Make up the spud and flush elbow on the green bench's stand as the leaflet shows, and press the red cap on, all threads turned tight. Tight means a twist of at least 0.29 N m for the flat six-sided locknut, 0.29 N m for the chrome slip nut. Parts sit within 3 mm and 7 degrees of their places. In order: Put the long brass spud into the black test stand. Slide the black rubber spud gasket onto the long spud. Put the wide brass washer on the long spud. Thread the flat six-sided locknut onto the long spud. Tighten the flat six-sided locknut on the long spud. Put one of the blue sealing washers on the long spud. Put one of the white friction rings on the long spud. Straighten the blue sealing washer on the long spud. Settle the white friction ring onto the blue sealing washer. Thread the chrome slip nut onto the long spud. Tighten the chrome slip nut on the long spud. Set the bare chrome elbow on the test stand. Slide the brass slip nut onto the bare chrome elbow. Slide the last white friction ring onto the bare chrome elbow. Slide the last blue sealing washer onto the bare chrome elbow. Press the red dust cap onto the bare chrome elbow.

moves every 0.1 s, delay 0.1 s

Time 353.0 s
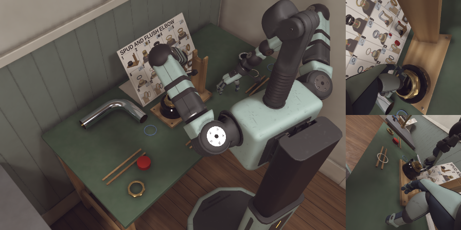C552 R563782512500600500402500482067t513499604i520579606m505579605r492534555e633682512 L502778497518591462538458418000t528435579i524408602m505467554r492468549e491674446

L513500467
L502500465
L489500468
L478500473
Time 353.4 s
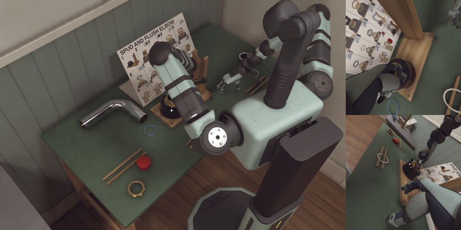C552 R563782512500600500402500482067t513499604i520579606m505579605r492534555e633682512 L509778483518591462538458418000t528435579i525407601m505467554r492468549e488669441

L470500484i498501501
L467500496
L469500509i501500500
L475499520i501499499
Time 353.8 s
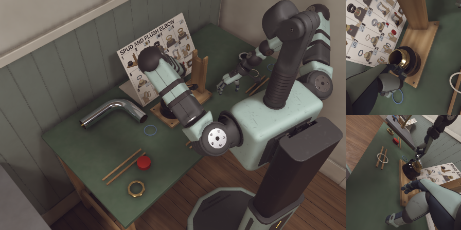C552 R563782512500600500402500482067t513499604i520579606m505579605r492534555e633682512 L496778478518591462538458418000t528435579i524411603m505467554r492468549e481669435

L485500529i501494498
L497500534
L511501531
L524501525i502496498
